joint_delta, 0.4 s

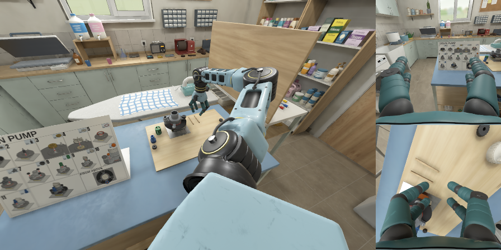R joints 48 107 -65 77 -75 78 -16, 287 -674 972, 1 0 -100, -98 22 -1, 33, tips 18 -25 131, 19 25 131, -19 26 131, -19 -25 131. L joints -7 28 63 131 109 -84 55, 369 361 1202, 78 -63 -7, -63 -77 -6, 112, tips 19 66 131, 19 -66 131, -19 -66 131, -19 66 131. Torso joints 715. Base. Head -65 42. Camera 86 -77 1422, 31 -67 -67, -91 -42 0

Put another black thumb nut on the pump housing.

R508515444459531475127501t500500500i500500500m500500500r500500500 L500499500500500500500500 B500500500
